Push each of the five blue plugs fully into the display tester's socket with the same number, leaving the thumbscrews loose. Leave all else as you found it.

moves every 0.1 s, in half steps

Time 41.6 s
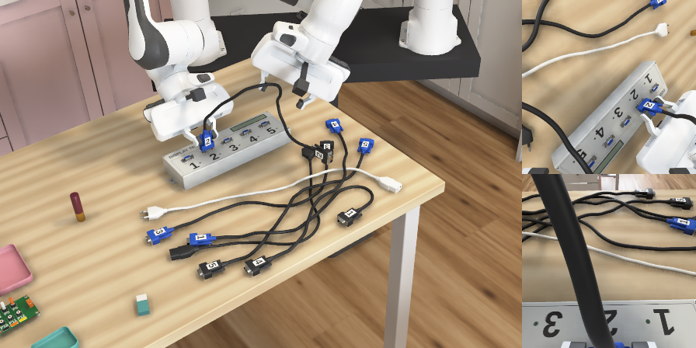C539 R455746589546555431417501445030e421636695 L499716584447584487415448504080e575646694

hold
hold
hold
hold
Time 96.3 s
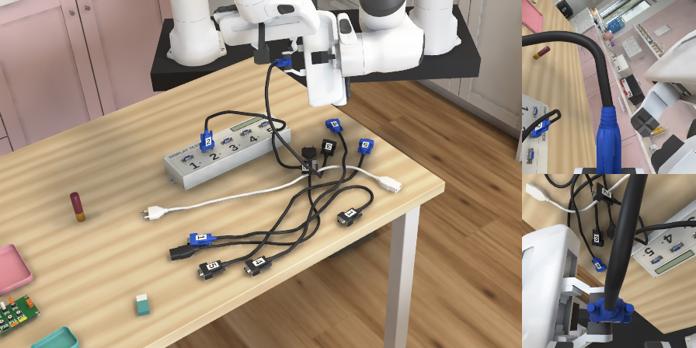C539 R500689587525594523404520522047e432651680 L501696588400507500495415552014e623659674

R504536484
R505526487
R502518490
R498508493
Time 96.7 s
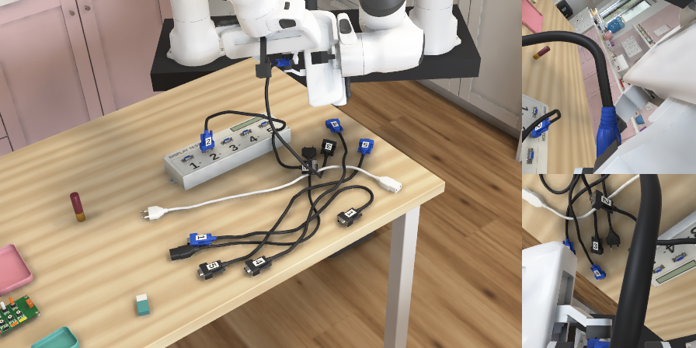C539 R500695584525594523404520521047e434654678 L501696588400507501495415552014e623659674

R501504498
hold
R500498500500500500460
R500498500500500500460
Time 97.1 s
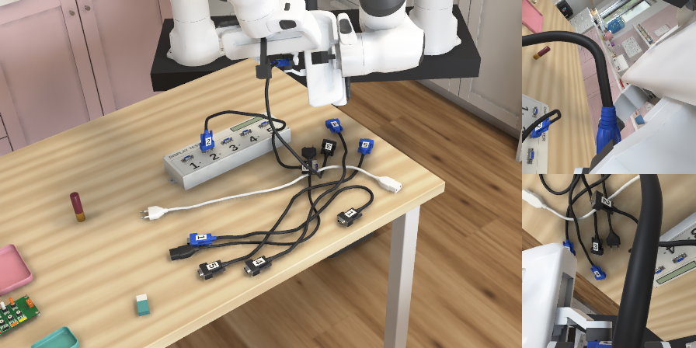C539 R500695584525594523404520521047e434655678 L501696588400507500495415552014e623659674

R500500500500500500460
R500500500500500500460
R500500500500500500469
R500500500
L500500500498500499517
L500500500
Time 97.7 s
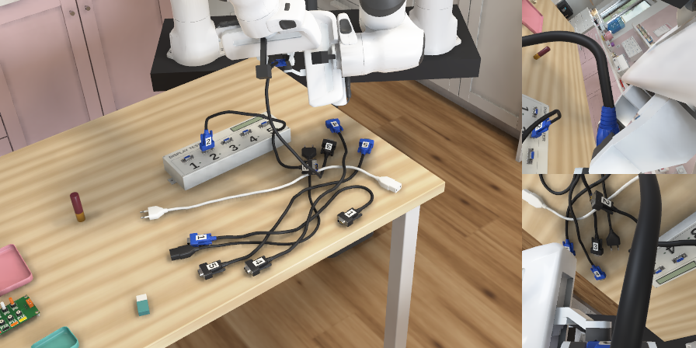C539 R500695584525594523404520521030e434655678 L501696588400507500494415552014e623658674

hold
hold
hold
hold
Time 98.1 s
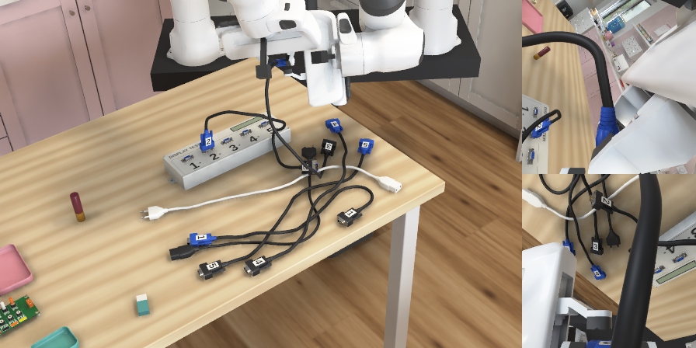C539 R500695584525594523404520521030e434655678 L501696588400507500494415552031e623658674

L504500500
L523498500
R500500500498498499500 L548496499
R496502505493496497500 L575496498504500501500
